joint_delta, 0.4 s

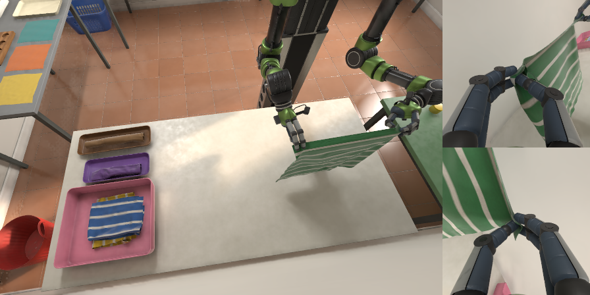R joints 14 -10 134 20 -87 -9, 557 -249 392, 98 12 -15, 17 -16 97, 0, tips 0 -4 146, 12 4 147, -12 6 147. L joints 18 -1 111 74 -100 -10, 556 136 386, 74 -67 5, -55 -64 -54, 0, tips 0 5 142, 12 -7 145, -12 -7 145. Torso joints 766. Base. Camera 844 -563 1057, -44 6 -90, 16 99 -1

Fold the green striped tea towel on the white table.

R396513534334504519500t500519489i500485492m500484492 L517494428510514435500t500490495i500510496m500510496 B500500500
